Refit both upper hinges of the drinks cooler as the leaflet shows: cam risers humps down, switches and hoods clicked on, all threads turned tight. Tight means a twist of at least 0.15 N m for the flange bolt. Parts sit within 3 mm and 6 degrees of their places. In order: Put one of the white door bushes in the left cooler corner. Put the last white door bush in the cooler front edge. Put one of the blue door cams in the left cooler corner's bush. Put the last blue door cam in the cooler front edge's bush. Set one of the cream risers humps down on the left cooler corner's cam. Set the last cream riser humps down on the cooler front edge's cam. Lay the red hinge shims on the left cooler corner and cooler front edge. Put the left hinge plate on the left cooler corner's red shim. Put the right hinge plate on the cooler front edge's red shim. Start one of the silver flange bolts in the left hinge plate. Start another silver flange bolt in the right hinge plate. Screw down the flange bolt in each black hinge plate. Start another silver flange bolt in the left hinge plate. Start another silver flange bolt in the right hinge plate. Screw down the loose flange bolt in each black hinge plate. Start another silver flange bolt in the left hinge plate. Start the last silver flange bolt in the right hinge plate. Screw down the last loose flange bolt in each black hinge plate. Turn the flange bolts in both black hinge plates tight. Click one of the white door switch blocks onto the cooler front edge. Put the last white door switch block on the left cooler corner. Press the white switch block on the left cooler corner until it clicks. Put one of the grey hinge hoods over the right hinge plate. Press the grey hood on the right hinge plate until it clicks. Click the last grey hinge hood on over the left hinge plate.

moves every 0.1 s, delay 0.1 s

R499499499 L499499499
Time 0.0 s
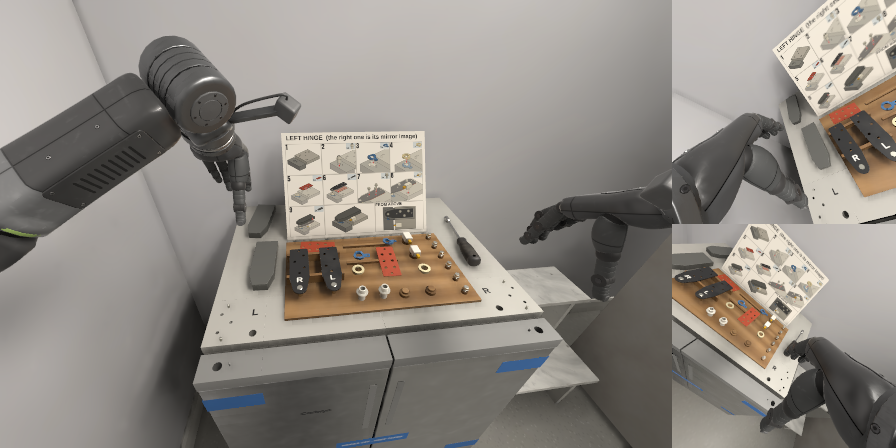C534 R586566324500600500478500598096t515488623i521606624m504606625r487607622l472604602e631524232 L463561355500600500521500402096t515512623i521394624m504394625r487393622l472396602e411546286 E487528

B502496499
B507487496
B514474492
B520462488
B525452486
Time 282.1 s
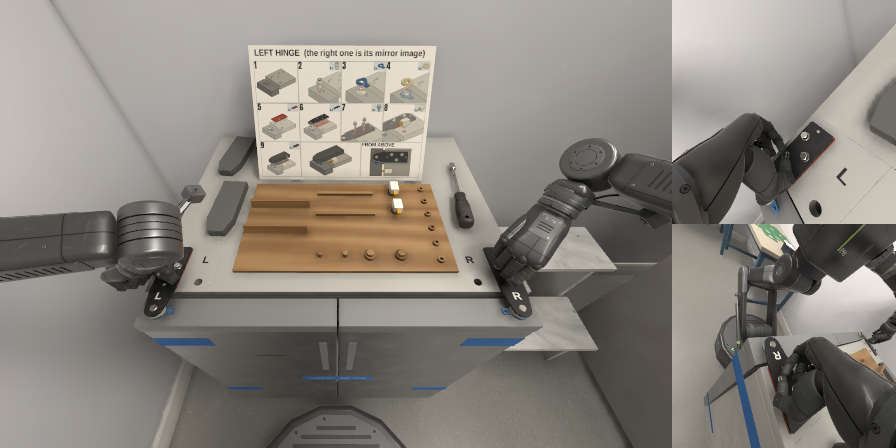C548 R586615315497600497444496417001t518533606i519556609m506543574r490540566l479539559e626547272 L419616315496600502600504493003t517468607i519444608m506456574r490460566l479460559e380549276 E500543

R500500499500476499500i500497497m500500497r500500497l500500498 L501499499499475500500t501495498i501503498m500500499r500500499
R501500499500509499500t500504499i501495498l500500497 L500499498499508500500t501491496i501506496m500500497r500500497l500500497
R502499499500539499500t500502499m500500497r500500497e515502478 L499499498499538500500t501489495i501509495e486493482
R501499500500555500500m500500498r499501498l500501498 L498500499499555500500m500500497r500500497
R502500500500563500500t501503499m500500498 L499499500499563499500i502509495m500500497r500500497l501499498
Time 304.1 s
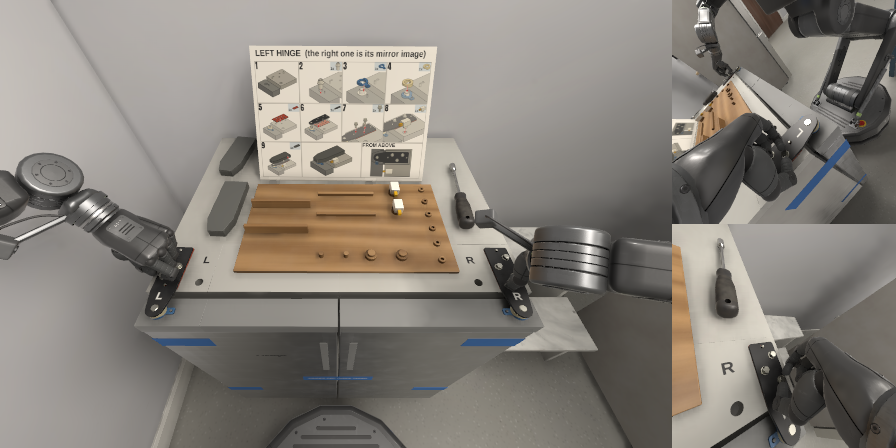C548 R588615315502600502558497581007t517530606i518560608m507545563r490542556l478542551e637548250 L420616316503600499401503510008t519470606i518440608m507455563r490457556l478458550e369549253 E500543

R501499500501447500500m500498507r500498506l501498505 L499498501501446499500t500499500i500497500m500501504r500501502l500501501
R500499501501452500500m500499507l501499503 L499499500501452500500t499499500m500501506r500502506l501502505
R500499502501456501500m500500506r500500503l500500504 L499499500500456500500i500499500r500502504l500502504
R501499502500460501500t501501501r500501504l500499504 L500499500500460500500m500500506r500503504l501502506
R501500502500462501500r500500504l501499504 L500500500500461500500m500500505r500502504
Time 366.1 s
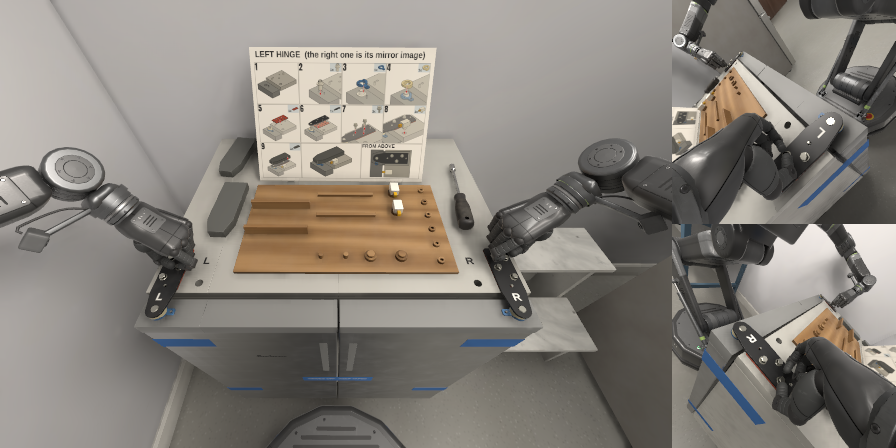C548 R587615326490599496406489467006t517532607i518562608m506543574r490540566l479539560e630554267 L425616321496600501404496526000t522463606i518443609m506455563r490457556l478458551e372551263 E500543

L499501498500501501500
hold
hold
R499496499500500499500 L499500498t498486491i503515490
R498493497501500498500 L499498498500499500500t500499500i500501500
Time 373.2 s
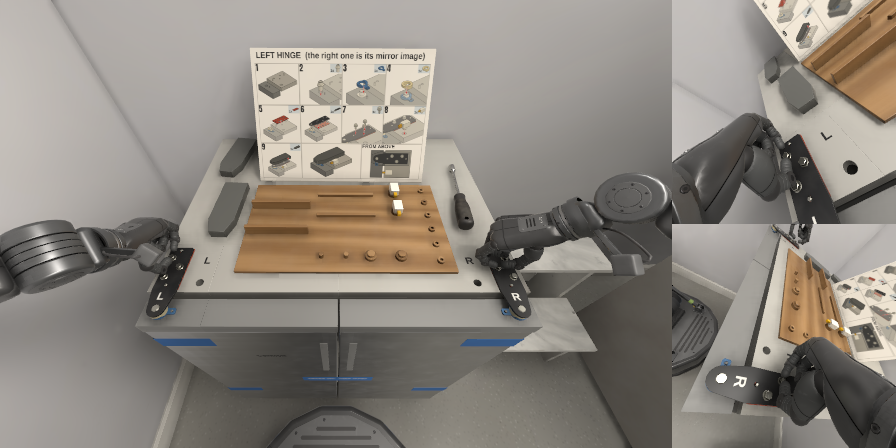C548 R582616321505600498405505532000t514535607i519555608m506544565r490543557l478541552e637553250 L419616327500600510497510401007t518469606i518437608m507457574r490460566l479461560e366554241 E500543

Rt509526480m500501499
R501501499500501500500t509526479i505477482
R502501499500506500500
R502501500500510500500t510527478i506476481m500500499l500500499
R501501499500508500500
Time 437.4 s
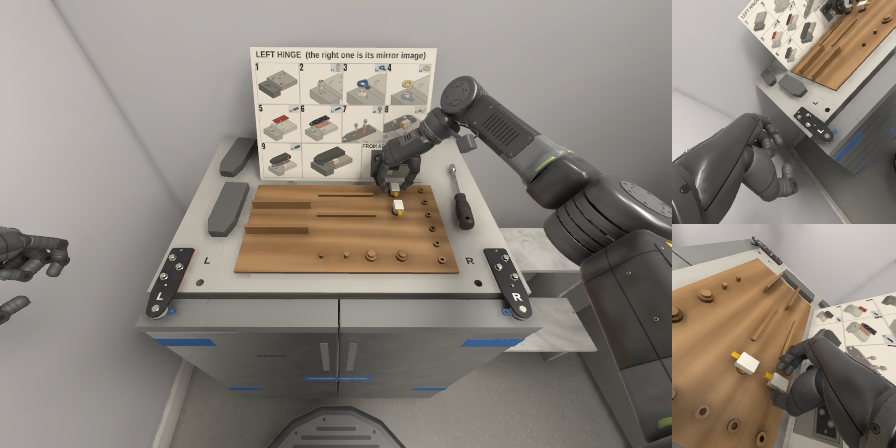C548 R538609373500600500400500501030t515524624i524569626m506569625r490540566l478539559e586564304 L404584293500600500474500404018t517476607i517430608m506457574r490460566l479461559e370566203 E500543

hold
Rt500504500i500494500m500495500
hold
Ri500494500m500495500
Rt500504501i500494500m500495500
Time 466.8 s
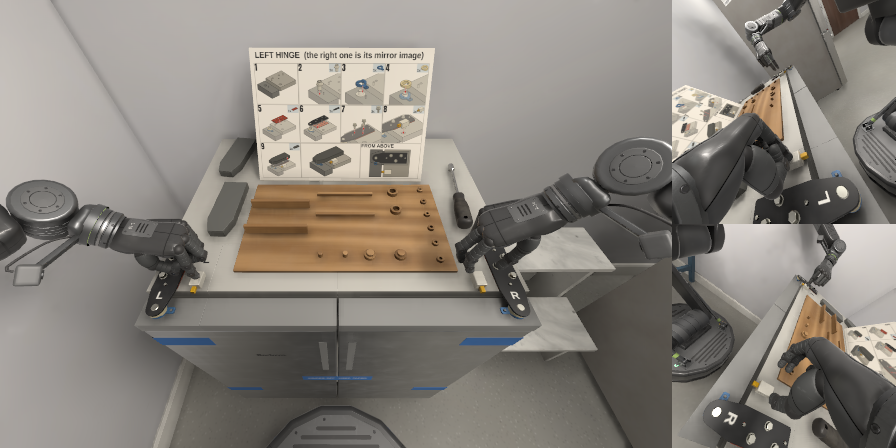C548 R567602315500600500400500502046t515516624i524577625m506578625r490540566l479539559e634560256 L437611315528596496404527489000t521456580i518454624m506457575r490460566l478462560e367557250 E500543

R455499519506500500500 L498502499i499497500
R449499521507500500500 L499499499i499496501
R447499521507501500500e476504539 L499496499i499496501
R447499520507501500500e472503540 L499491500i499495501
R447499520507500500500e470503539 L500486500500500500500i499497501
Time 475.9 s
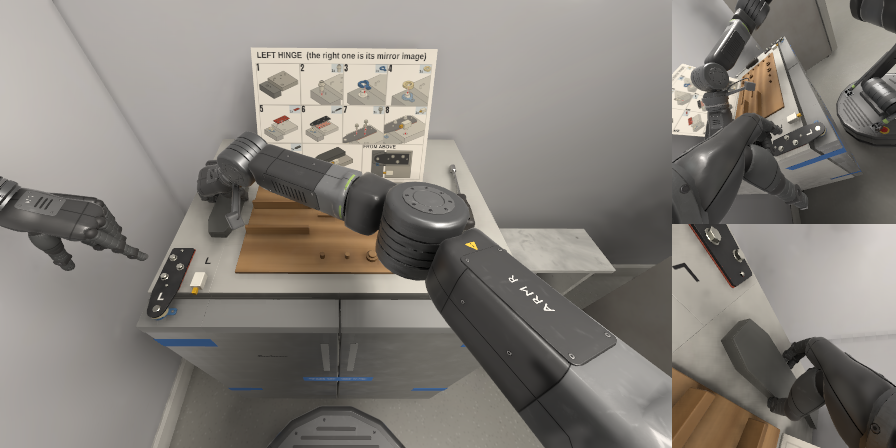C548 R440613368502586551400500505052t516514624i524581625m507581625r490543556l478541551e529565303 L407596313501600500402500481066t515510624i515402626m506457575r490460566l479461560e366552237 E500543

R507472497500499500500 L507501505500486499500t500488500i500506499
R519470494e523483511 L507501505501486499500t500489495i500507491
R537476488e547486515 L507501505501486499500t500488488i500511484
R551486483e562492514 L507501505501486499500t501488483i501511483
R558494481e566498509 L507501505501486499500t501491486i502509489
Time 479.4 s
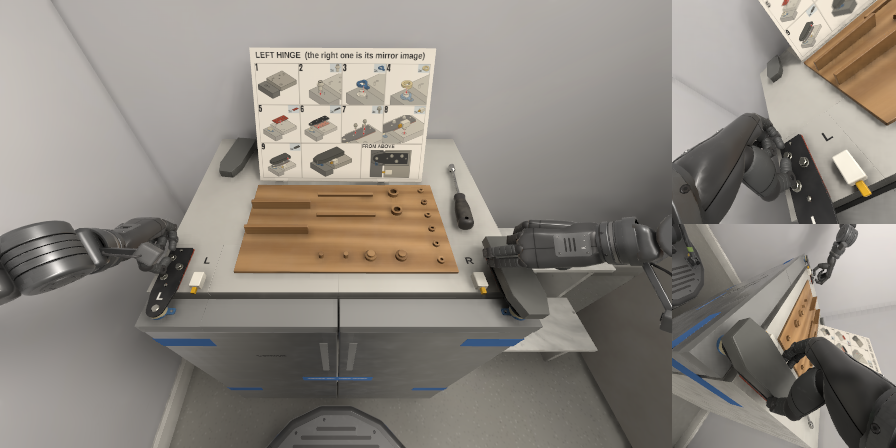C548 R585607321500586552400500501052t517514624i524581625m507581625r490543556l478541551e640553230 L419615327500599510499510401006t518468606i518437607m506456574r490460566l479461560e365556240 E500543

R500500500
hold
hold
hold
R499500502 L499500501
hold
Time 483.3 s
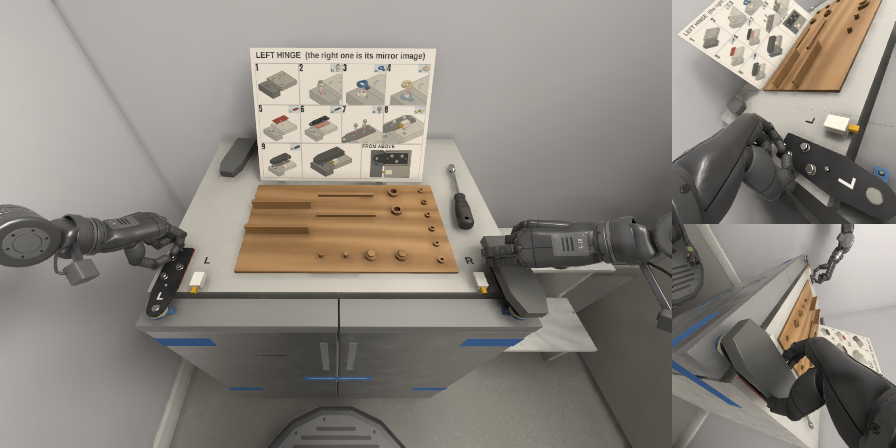C548 R584608321500586552400500500052t516514624i524581625m507581625r490543556l478541551e640553230 L419616328506599508441510420000t521464606i518444609m506455562r490458556l478458551e365555239 E500543

L502501500500506500500
Rt503536490 L502501500500511500500
L502501500500509500500
hold
Lt499475481i507527476r500499500
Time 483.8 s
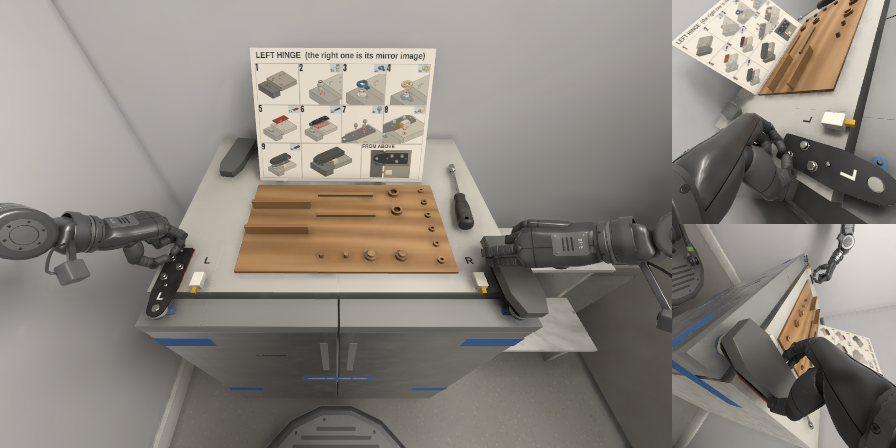C548 R584608321500586552400500500052t516514624i524581625m507581625r490543556l478541551e640553230 L419616328507599508434510426000t521464607i518444609m506455562r490458556l478458551e365555239 E500543

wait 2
L502500500t499486492i503516490
L502499499t501500500i500501500r500501500
L502498499t501501500i500499500
L502497499t501502500i500498500
L501497500t501502500i500497500
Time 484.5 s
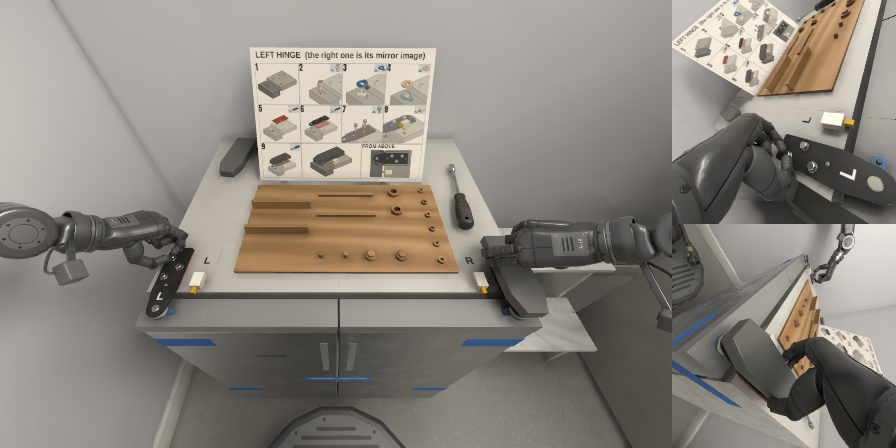C548 R584608321500586552400500500052t516514624i524581625m507581625r490543556l478541551e640553230 L420616328507599507433510426002t521466607i519444609m506455562r490458556l478458551e365555239 E500543

Lt500503500i499496500
Lt499504500i499494499m500501504r500500503l500502503
Lt498502500m500502507r500501504l500501503
Lt498500500i500498499m500501508r500503505l501502505
R501500500 L500498500t498499500m500501507r500501506l501501503
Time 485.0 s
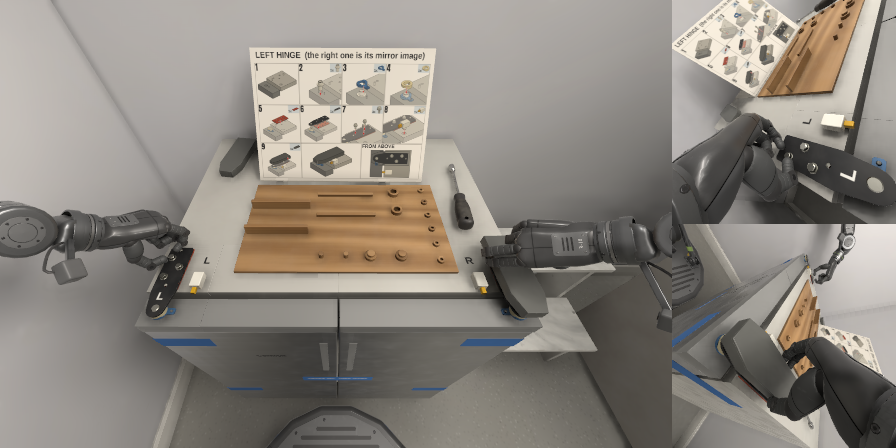C548 R584608321500586552400500500052t516514624i524581625m507581625r490543556l478541551e640553230 L419615328507599507433510426007t520469607i518437608m506456567r490459559l478459554e365555239 E500543

R501501500499501500500 L500496500m500500505
R502501501499502499500 L500494500m500500502r500499503l500500502
R501502501 L500494500m500500502r500500502
R500502500500501500500 L500493500t499500500r500500502l500500502
R500503499 L500493500
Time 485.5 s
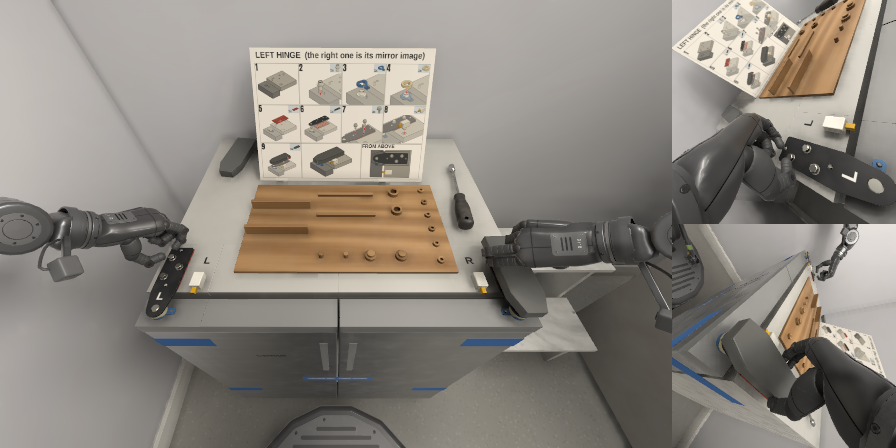C548 R585609321502586551400501502052t516514624i524581625m507581625r490543556l478541551e640553231 L419613328507599507433510426006t518468607i518437608m506457574r490460565l478460558e365555239 E500543

R500503500 L500493500l500500501
R500503500 L500493500l501500501
R500503500 L500493500
R500503500 L500493500
R500503500 L500493500l500501501
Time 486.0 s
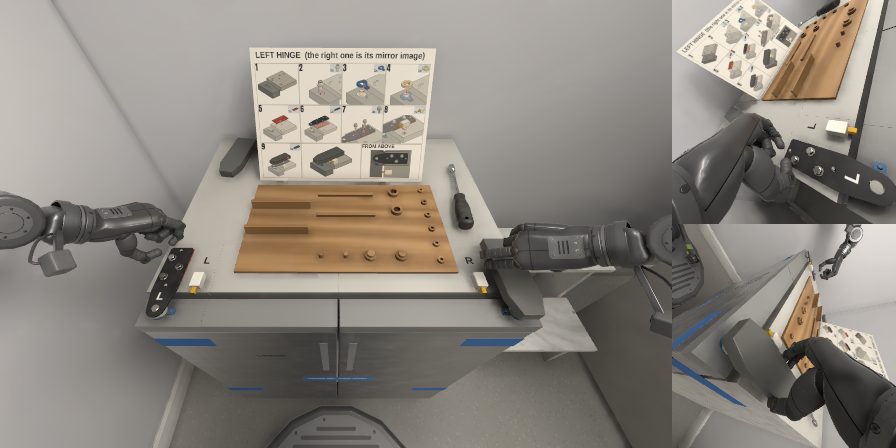C548 R585610321502586551400501503052t516514624i524581625m507581625r490543556l478541551e640553231 L419610328507599508433510426006t517468607i518437608m506457574r490460566l479460559e365555239 E500543

R500503500 L500494500
R501502500 L500494500
R500502500 L500494500
R500501500 L500495500
hold
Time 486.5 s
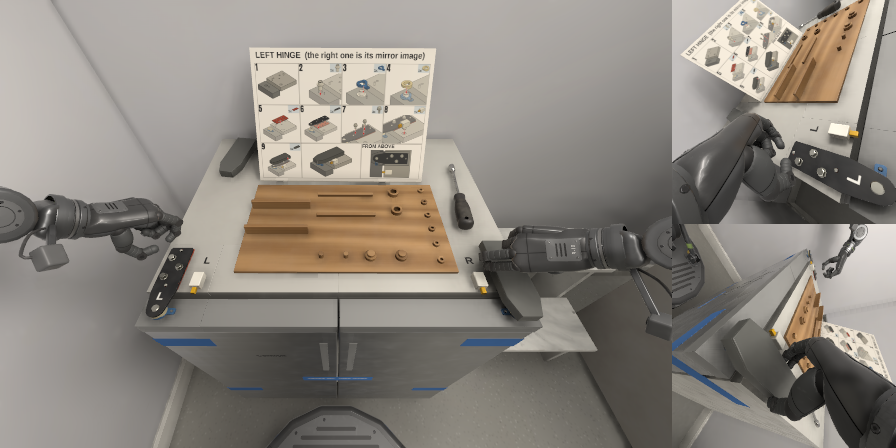C548 R585612321502586551400501503052t516514624i524581625m507581625r490543556l478541551e640553231 L419607328507599508433510426006t517468607i518437608m506457574r490460566l479461560e365554238 E500543

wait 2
R500501500
R500504500
R500505500
R500506500
R501508500
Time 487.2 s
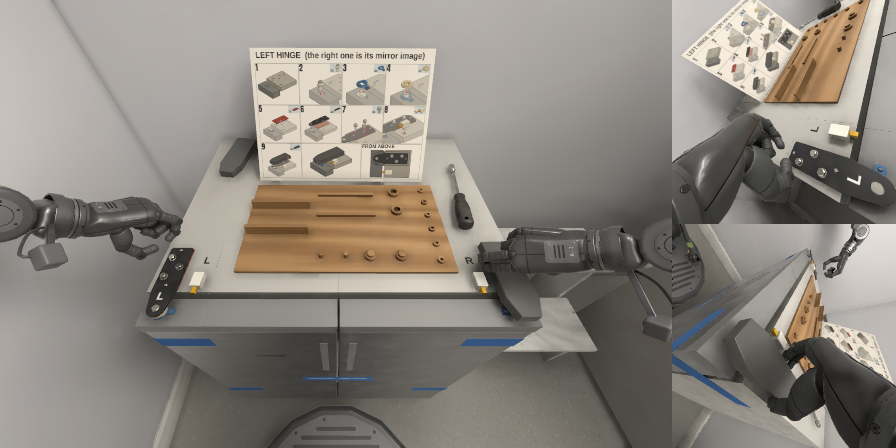C548 R585613322502586552400501503052t516514624i524581625m507581625r490543556l478541551e640553231 L419607328507599508433510426006t517468607i518437608m506457574r490460566l479461560e365554239 E500543

R501509500
R501509500499500499500
hold
Rt505537490i499481497
R501509501t503537490i499482497
hold
R501510501
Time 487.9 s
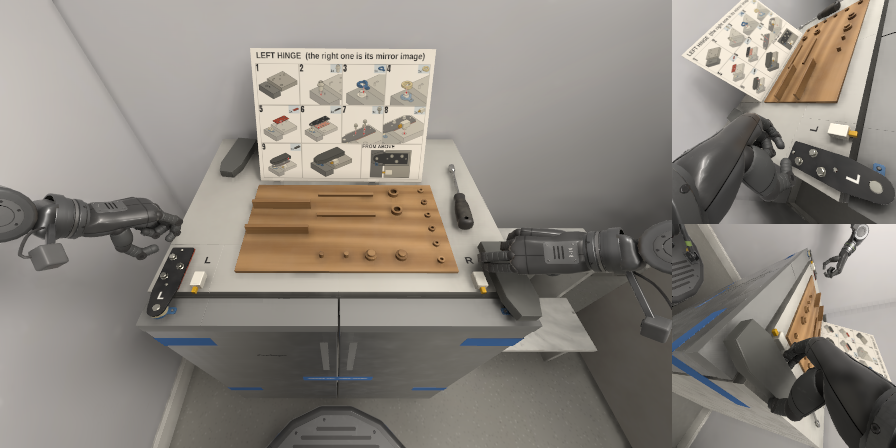C548 R585613322502585552400500503052t514514624i523580625m506581625r490543556l478541551e640553232 L419607328507599508433510426006t517468607i518437608m506457574r490460566l479461560e365554239 E500543

R501512501
hold
R501512501
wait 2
R501514501
R501516501
hold
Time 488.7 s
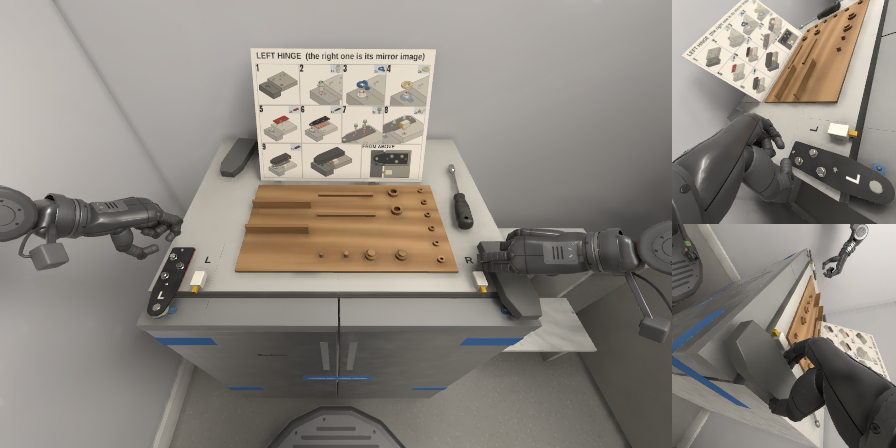C548 R585613322501585553400500503052t513513624i522580625m506580625r490543556l478541551e640554232 L420607328507599508433510426006t517468607i518437608m506457574r490460566l479461560e365554240 E500543

hold
R502517502
R502518502
hold
hold
R502514501
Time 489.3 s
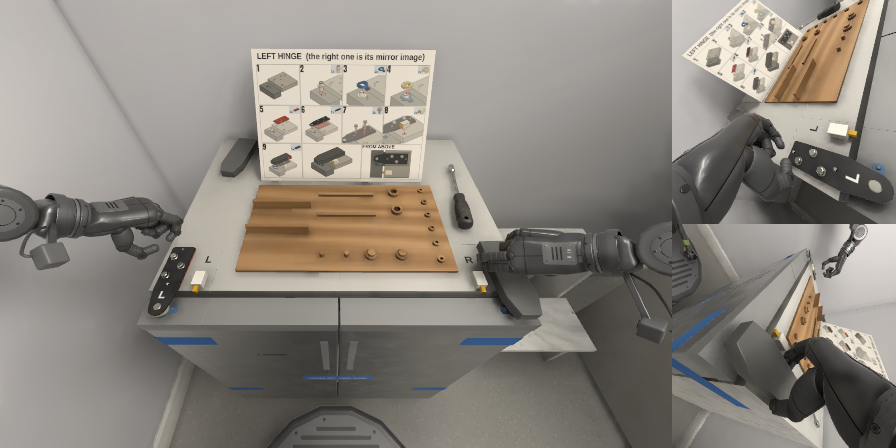C548 R585614323501585553400499503052t512513624i521579624m506580625r490543556l478541551e641554233 L420607329507599508433510426006t517468607i518437608m506457574r490460566l479461560e366555240 E500543

R502511501
R502507501
R502504501
R502501501
R502498501t503529494i500487499m500486497
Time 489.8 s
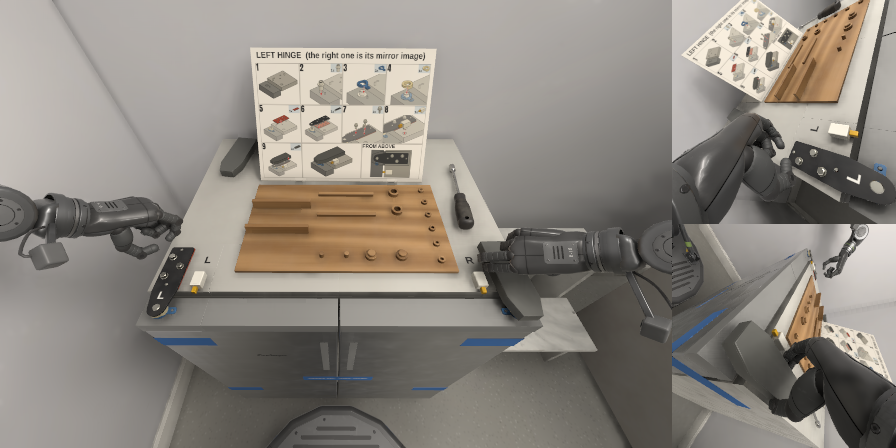C548 R585613321502586552400500503052t513513624i523580625m506581625r490543556l478541551e640553231 L419607328507599508433510426006t517468607i518437608m506457574r490460566l479461560e365554239 E500543

Rt501510499i499495500m500495499
R501499501t499499500i499500500m499500500
Rt498498500i499501500m500501500
Rt498498500i499501500m500501500
Rt499498500i500502500m500502500
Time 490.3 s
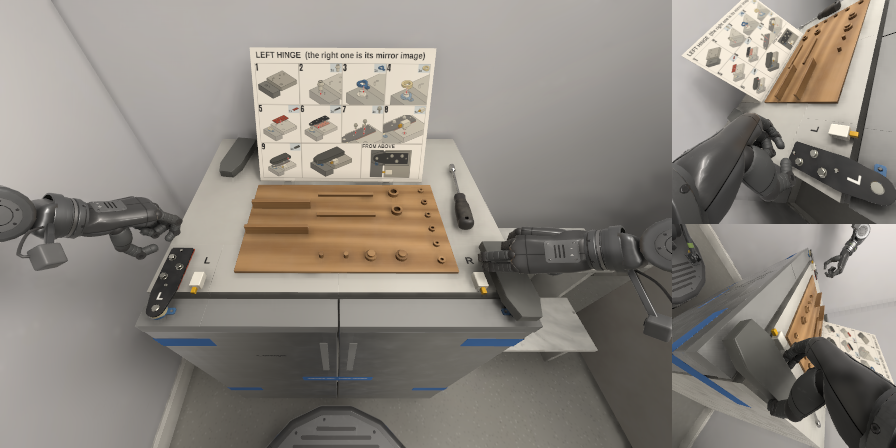C548 R585613321502586551400501503057t513511624i522582625m506582625r490543556l478541551e640553231 L419607328507599508433510426006t517468607i518437608m506457574r490460566l479461560e365554238 E500543

Rt500494500i500505500m500505500r500499501l500499501
Rt501496500i501505500r500499502l501497503
Rt501498500i501503500m500502500r500498506l501498505
Rt501501500i501499500m500499500r500499504
R500499500r500498504l500500503
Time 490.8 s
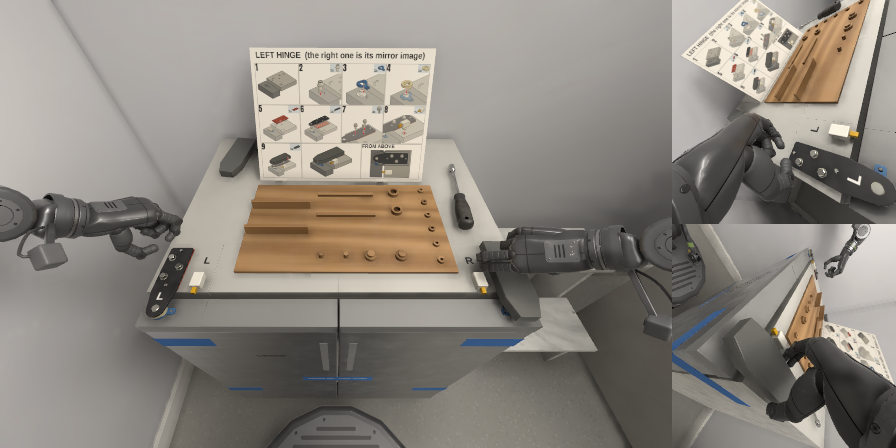C548 R585613321502586551400501503065t514507624i523587625m506586625r490541561l479539555e640553231 L419607328507599508433510426006t517468607i518437608m506457574r490460566l479461560e365554238 E500543

R500492501496500502500r500498503
R501486501491499504500t501501500r500499503l500500502
R501485502484498507500
R501488503478498510500r500500502l500500502
R501490504475498512500r500500502
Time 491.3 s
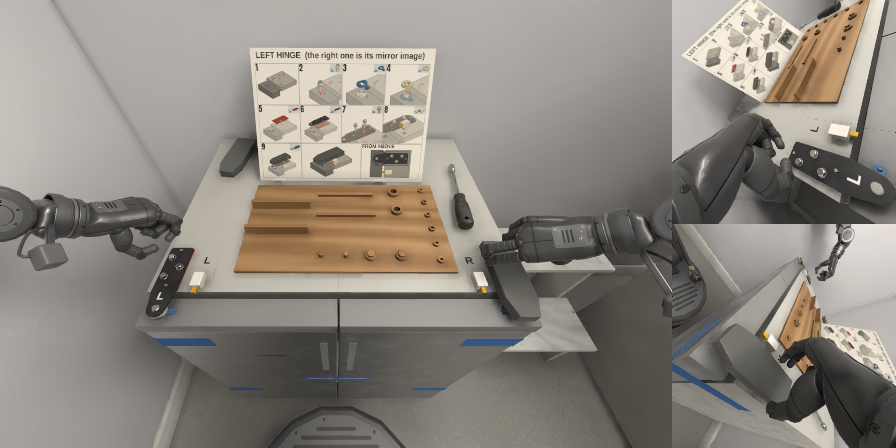C548 R585608321493594533400492501062t515508624i523585625m506585625r490540564l478539558e640554238 L419607328507599508433510426006t517468607i518437608m506457574r490460566l479461560e365554239 E500543

R502490505475497512500l500500502
R502490504475497512500r500501501
R501491503476497511500
R501494501484498507500
hold
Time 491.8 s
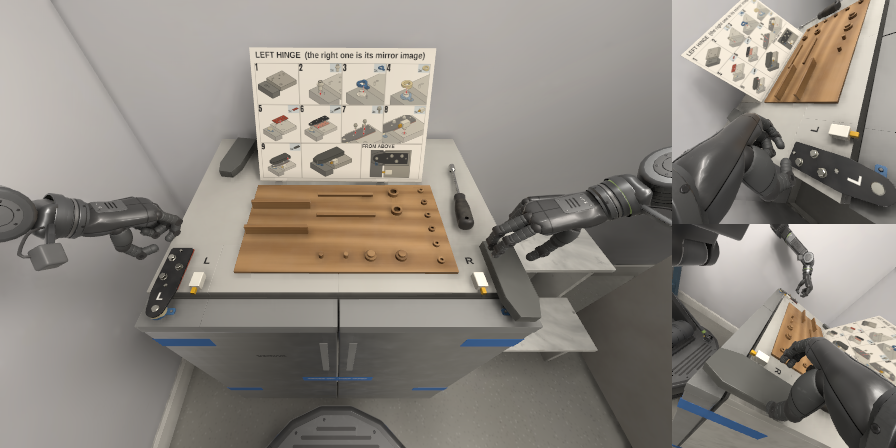C548 R585604321475597496403475503062t515508624i523585625m506585625r490540566l478539560e637558251 L419607328507599507433510426006t517468607i518437608m506457574r490460566l479461560e365554238 E500543

hold
hold
hold
Ri501500500
Rt516509501i501510499m500504501r500500501
Rt542530495i502528494m500519501r499500517l501499506
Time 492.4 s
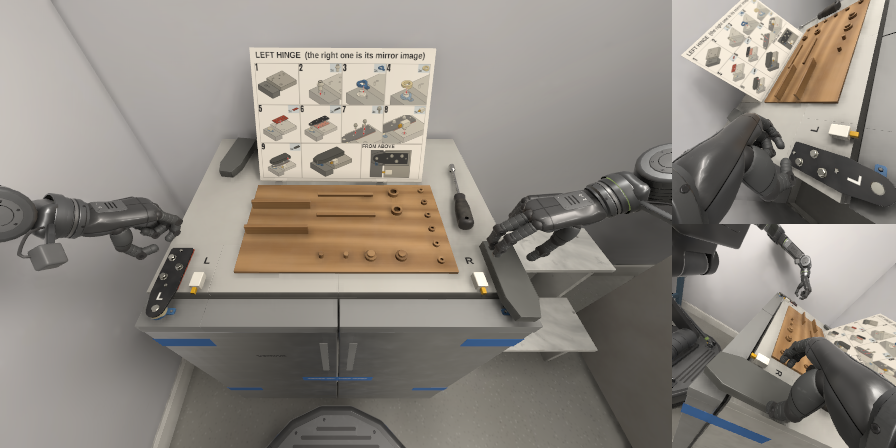C548 R585604321474596493403474504062t515508624i524585625m506585625r490540566l478539560e636558253 L419607328507599507433510426006t517468607i518437608m506457574r490460566l479461560e365554238 E500543

Rt554554479i502545483m499543495r496527548l497508530
Rt539570461i502545475m499553485r493578547l487543544
Rt500572453i501527481m498542481r493598517l478576524
Rt485548466i501512490m499521486r496577488l481571500
Rt485523483i500506494m499510491l494540487
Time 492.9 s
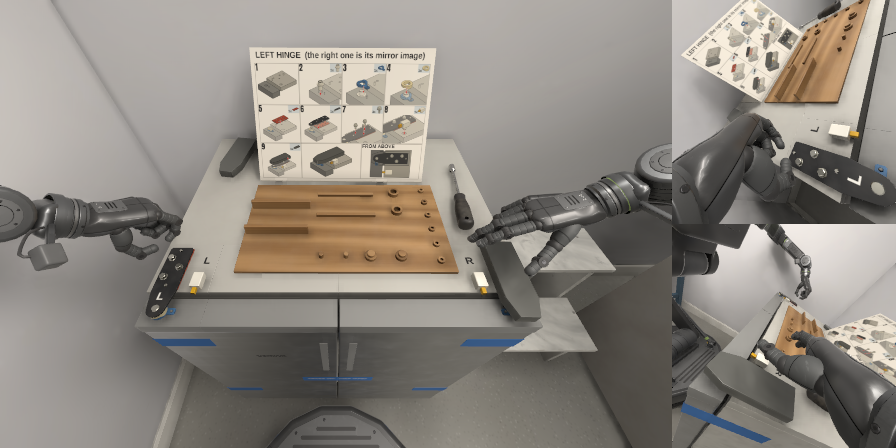C548 R585604321474596494403474504035t569590583i526638602m505643612r483622615l461593604e636558253 L419607328507599507433510426006t517468607i518437608m506457574r490460566l479461560e365554238 E500543

Rt496502499i497493507m500499501r500511491l500515489
Rt499486510i491464524m499464517r500483511l502499501
Rt491471514i491430529m500414506r504429514l507462513
Rt477459509i495419516m502406470r507403481l515427496
Rt467456497i499440502m502434453r507422454l516429468
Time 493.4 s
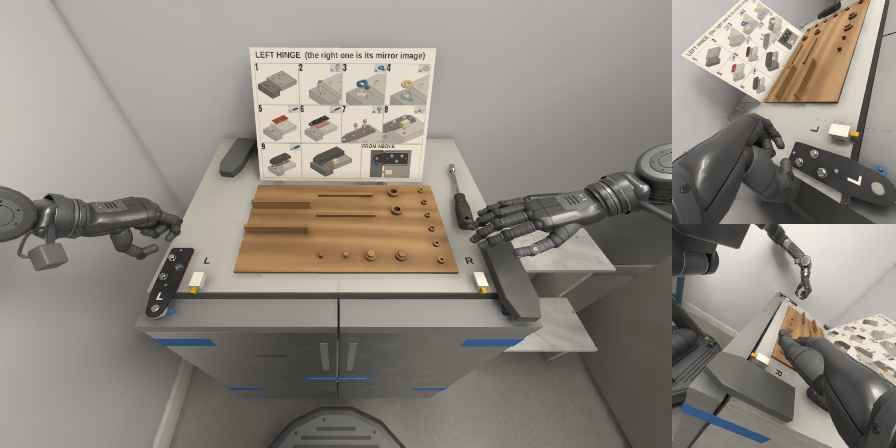C548 R585604321474596494403474504000t552584587i517594627m504587624r485596620l464596602e636558253 L419607328507599507433510426006t517468607i518437608m506457574r490460566l479461560e365554238 E500543

Rt475469493i500470496r504467451l506458457
Rt485484495i500495499m501495487r501495476l504489474
Rt493495497i500499500m500499494r500500492l504500493
R499500500t498498498m500500496l502501496
R499505500t498498499i500497499
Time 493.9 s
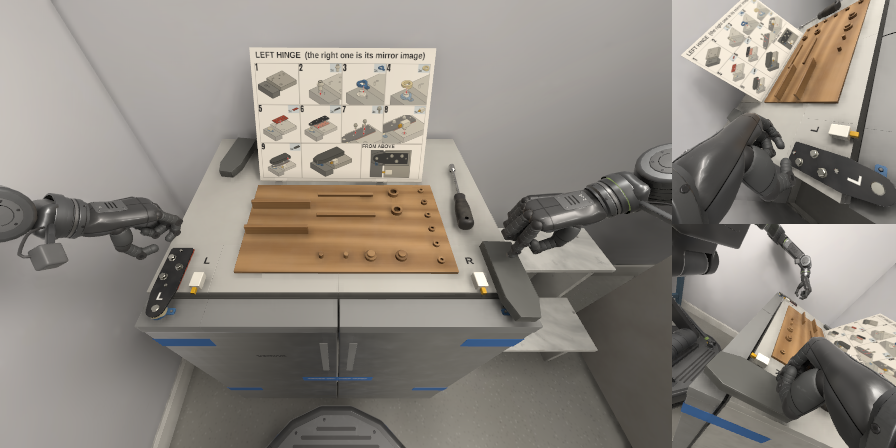C548 R585604321474596494403474504000t523546582i517550625m506543577r490540567l477538563e636558253 L419607328507599507433510426006t517468607i518437608m506457574r490460566l479461560e365554238 E500543

R500510499t498498499r500500499e500499500
R501512499t498499498i500499500
R501510500
R500509500
R499507499
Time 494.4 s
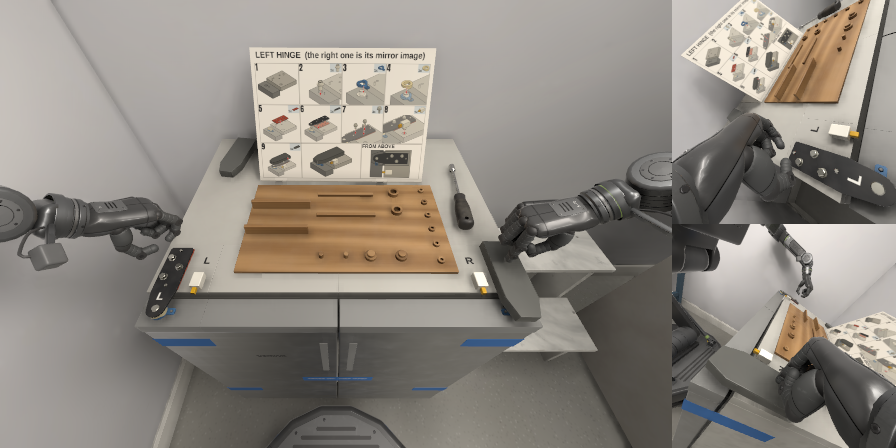C548 R585608321474596494403474504000t521544580i517548624m506543575r490540566l478539559e636558253 L419607328507599507433510426006t517468607i518437608m506457574r490460566l479461560e365554238 E500543

R500506499
R500506499
R500508499i500502501
R500510499
R501510499i499503501
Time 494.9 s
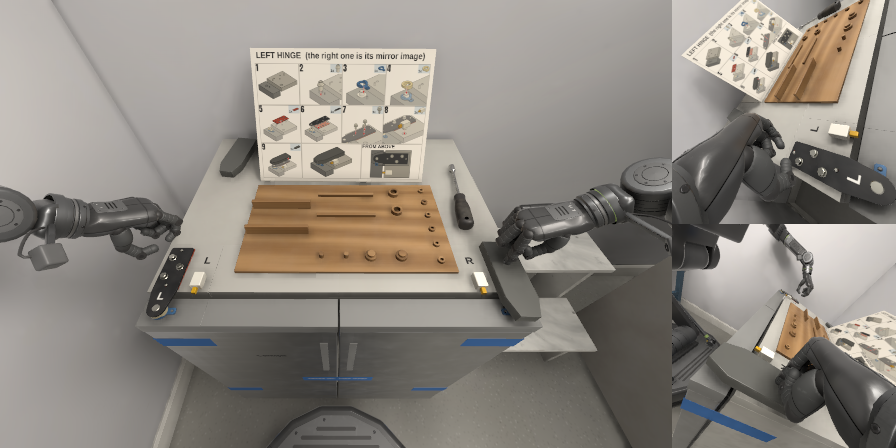C548 R585610322473596494404474504000t521544580i518546624m506543575r490540566l478539559e636559254 L419607328507599508433510426006t517468607i518437608m506457574r490460566l479461560e365554239 E500543

hold
Ri499504501
hold
Ri499504501
R500511499
R501512499i499505502
R501513499 L501499501
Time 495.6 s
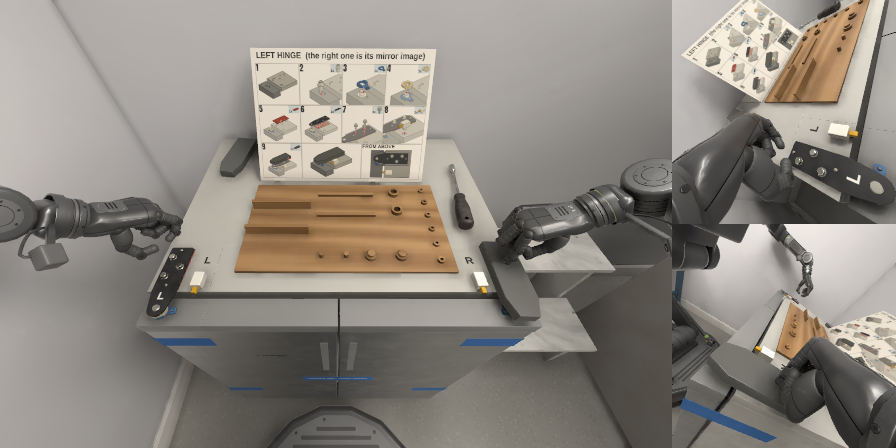C548 R585610322473596494404473504000t521544580i518546624m506543575r490540566l478539559e636559254 L420607328507599508433510426006t517468607i518437608m506457574r490460566l479461560e365554239 E500543

hold
Ri499505502
hold
Ri499506502
L501499502
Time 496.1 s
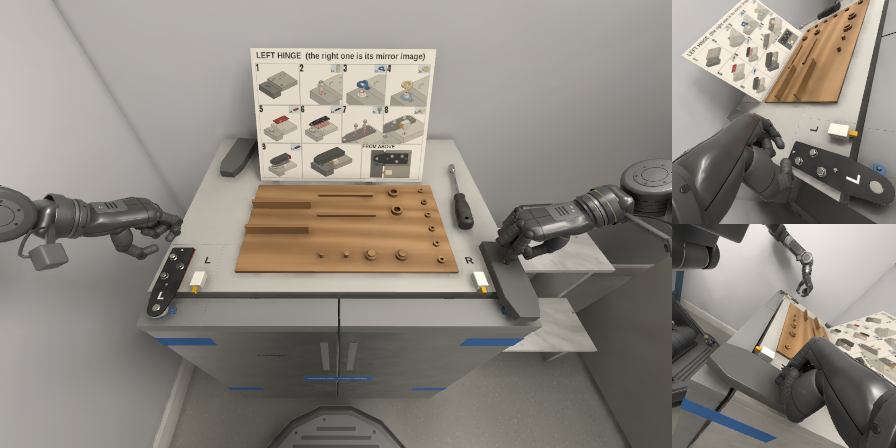C548 R585610322473596494404473503000t521544580i517546624m506543575r490540566l478539559e636559254 L420607328507599508433510426006t517468607i518437608m506457574r490460566l479461560e365554239 E500543

R500510500 L502498508500499500500
R500507500i499507502 L503498516499497500500
R500504500 L505498527499495501500
R500501500 L506499536499492501500
R499498500 L507499547499490501500e511504542
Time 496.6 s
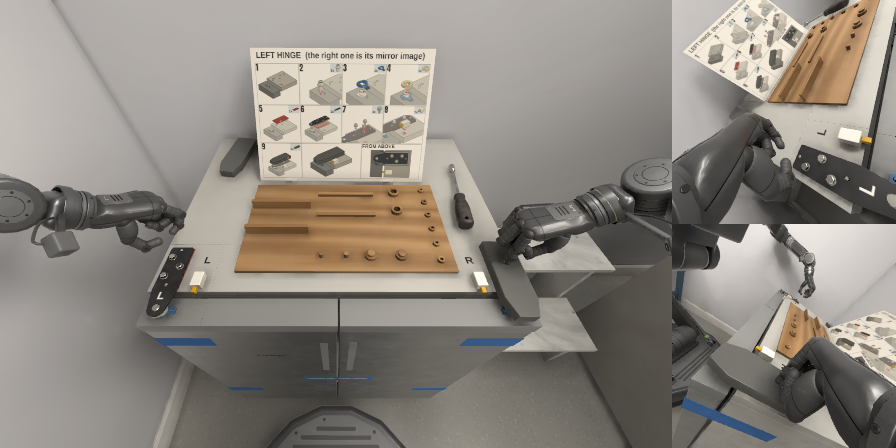C548 R585610322474596494404474504000t521544580i517547624m506543575r490540566l478539559e636559254 L421606335506600507437509423006t517468607i518437608m506457574r490460566l479461560e367556247 E500543

R499494499 L508499554498488501500e516502550
R500488499 L509499559498487502500e521500554
R501483498i500499500 L509499559499487502500
R501475494501500497500i500498499 L509499559499487502500
R503469487502500494500i500497499 L509499558499487501500
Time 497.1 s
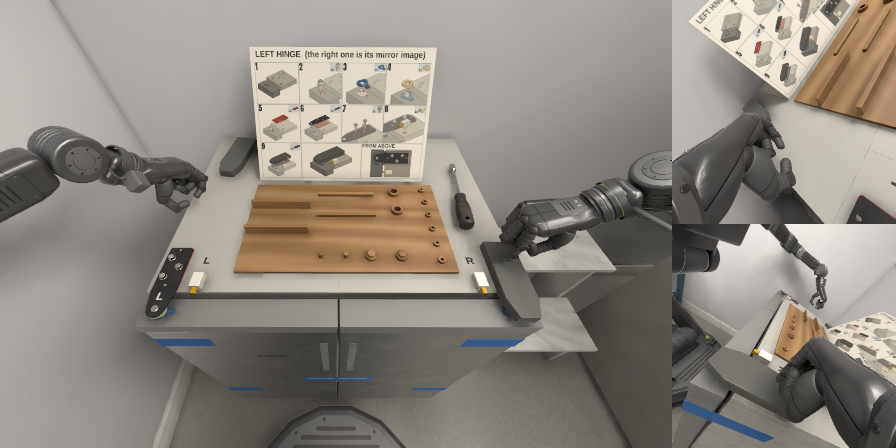C548 R585605321474596494403475504000t521544580i517550625m506543575r490540566l478539559e636557251 L425606363503600504454505411006t517468607i518437608m506457574r490460566l479461560e378557272 E500543

R506463476502501491500 L508499558499487501500
R510459466502501489500i500499500 L508499558499487501500
R511460461503500488500 L508500557498487502500e551497547
R511463461503500489500 L508501554499488502500e556497545
R509470467502500491500 L506503546499490501500e555499536
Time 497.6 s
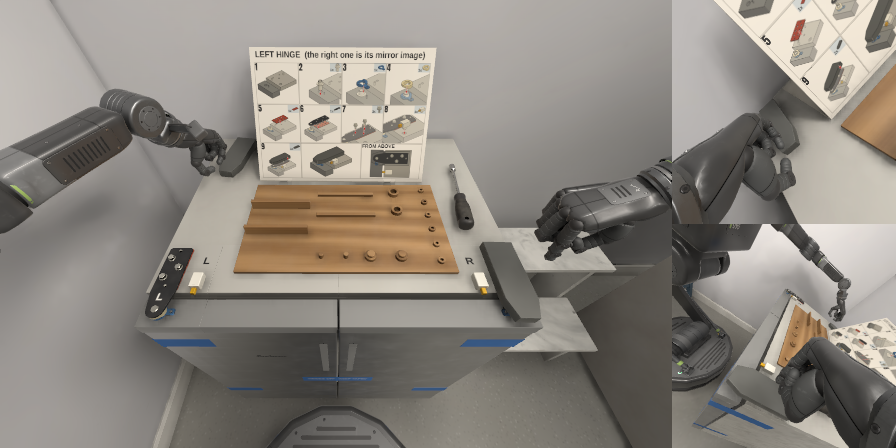C548 R590587307492600498400492503000t521544580i517548625m506543575r490540566l478539559e639552236 L429606392501600500475500403006t517468607i518437608m506457574r490460566l479461560e401557296 E500543

R507478474501500493500 L504506534500492501500
R504489482500500496500 L501509521
R502496488 L500511510
L499508503
R500499497 L499503500
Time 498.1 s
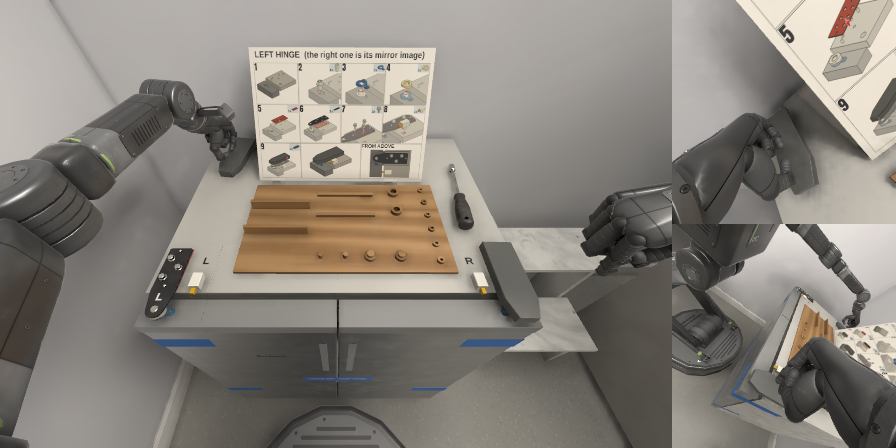C548 R593579297500600500400500504000t521544580i517548624m506543575r490540566l478539559e640551229 L431610404500600500483499401006t517468607i518437608m506457574r490460566l479461560e415559304 E500543

hold
hold
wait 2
R498499499
L498499498
R498498498
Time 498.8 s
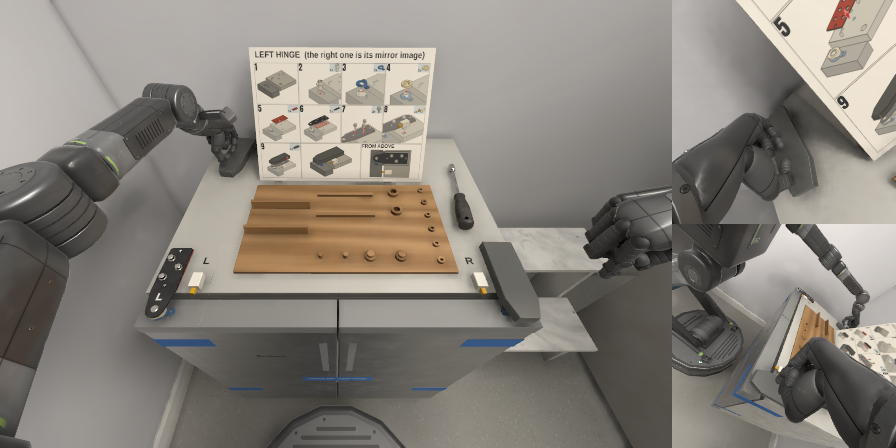C548 R593579297500600500400500504000t521544580i517548624m506543575r490540566l478539559e640551229 L431610405500600500483500401006t517468607i518437608m506457574r490460566l479461560e415559304 E500543

hold
hold
hold
L499502499500499499500
L499506499
L499508499499499500500
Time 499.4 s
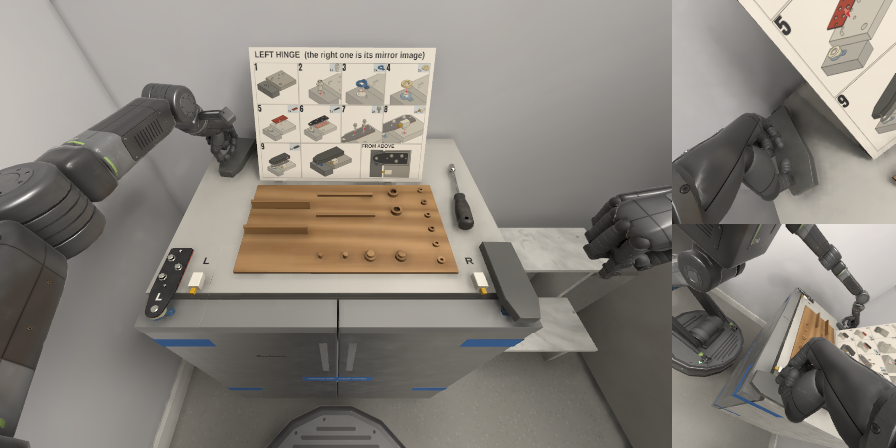C548 R593579297500600500400500504000t521544580i517548624m506543575r490540566l478539559e640551229 L431611404500600500484500401006t517468607i518437608m506457574r490460566l479461560e415559303 E500543

L499507499
L500504499500500500500
L500502498
L499501496
L499501493
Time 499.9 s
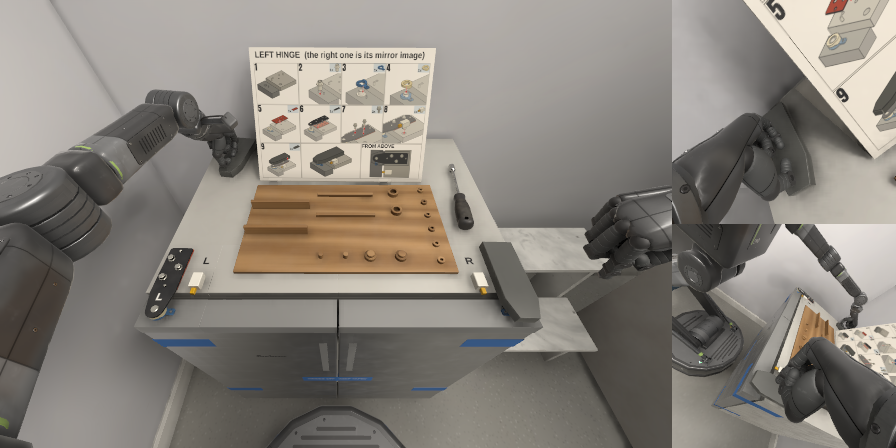C548 R593579297500600500400500504000t521544580i517548624m506543575r490540566l478539559e640551229 L431614404500600500485500401006t517468607i518438608m506457574r490460566l479461560e415560303 E500543

L499501489500499500500
L499501484
R499499499 L499501478
L499501473499499500500
L499501468t501501499e468494480
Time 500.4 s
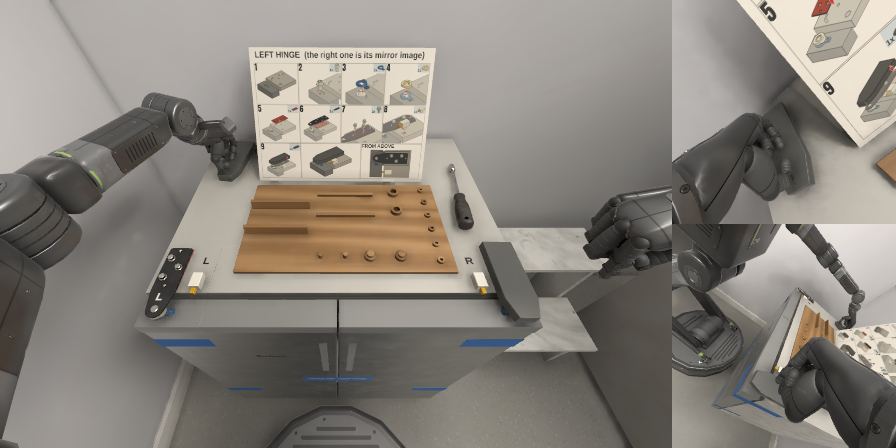C548 R593579297500600500400500504000t521544580i517548624m506543575r490540566l478539559e640551229 L431614398500600500486500401006t517468607i518438608m506457574r490460566l479461560e403560297 E500543

L499501464499499500500
L499501461500498499500t500501500
L499501459
L499501458499498500500
L500501458
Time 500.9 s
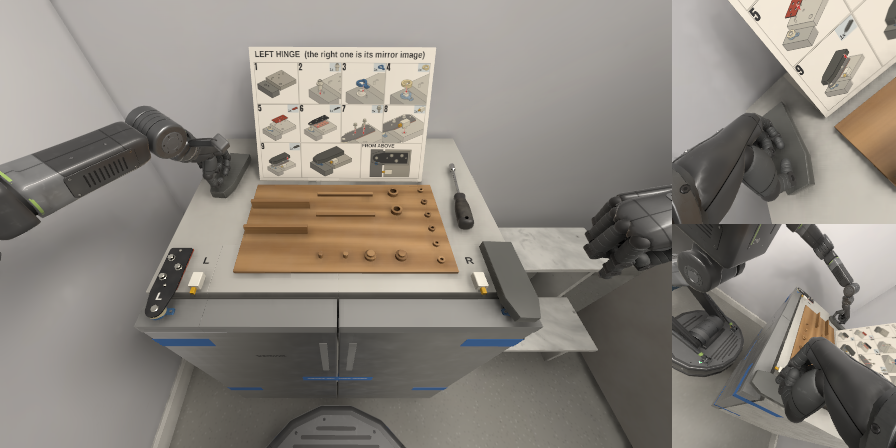C548 R593579297500600500400500504000t521544580i517548624m506543575r490540566l478539559e640551229 L431613380501600501488501401007t518469606i518438608m506457574r490460566l479461560e388558285 E500543

L500501460499499500500i499500501
L500501462499499500500e481496477
L499501466499499500500e485495481
L499501470499499500500
L499502475499499500500
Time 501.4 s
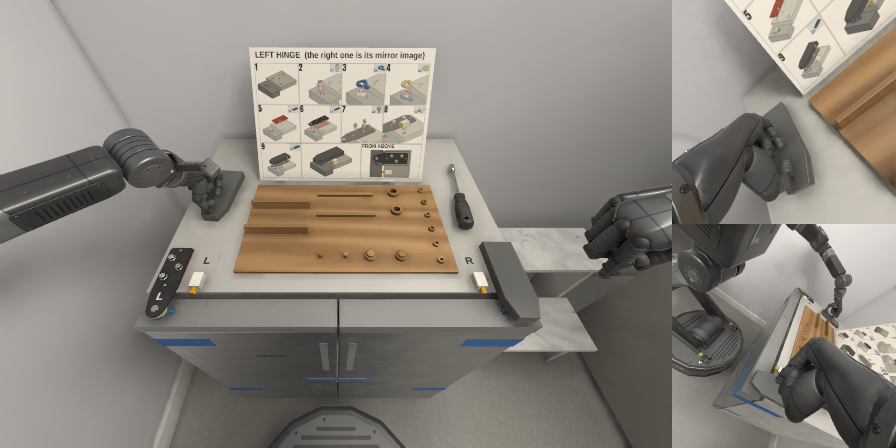C548 R593579297500600500400500504000t521544580i517548624m506543575r490540566l478539559e640551230 L431613362500600500490500400007t517469606i518437608m506457574r490460566l479461560e379556275 E500543

L500502480
L500502485499499500500
L499500490
L499495495499502500500
L500488498499507500500
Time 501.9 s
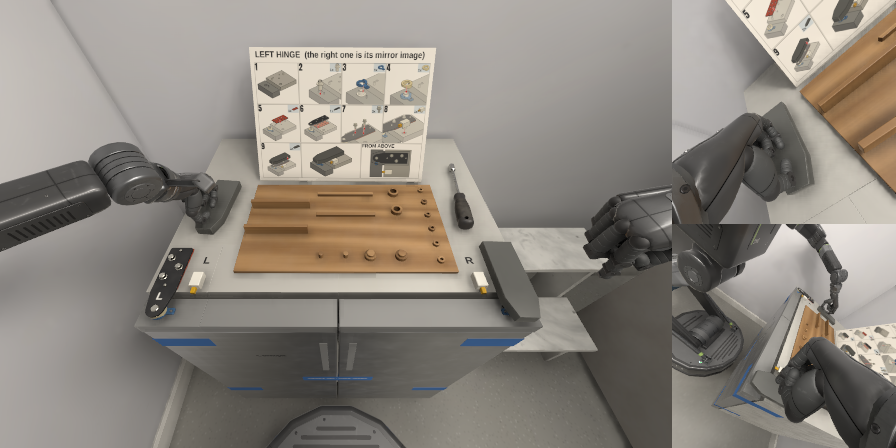C548 R593579297500600500400500504000t521544580i517548624m506543575r490540566l478539559e640551230 L431613355500600500492500400007t517469606i518437608m506457574r490460566l479461560e376556271 E500543

L500484502500516501500
L500486504501525501500i500500499
L501489507501530501500
L501490509501531501500
L502492511501532501500
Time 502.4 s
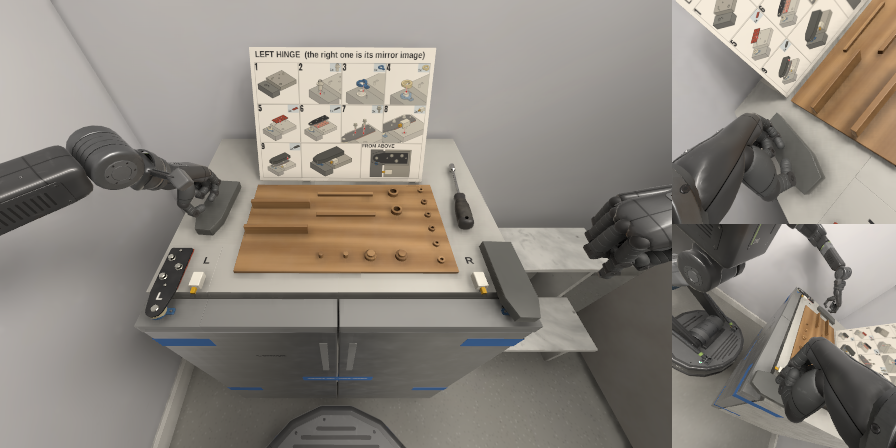C548 R593579297500600500400500504000t521544580i517548624m506543575r490540566l478539559e640551230 L432607357498600500457499410007t517469606i518437608m506457574r490460566l479461560e377555271 E500543

L502495512501532502500
L502497512502532501500
L502497512502532501500e515503520
L502497512502532501500
L502497512502532501500
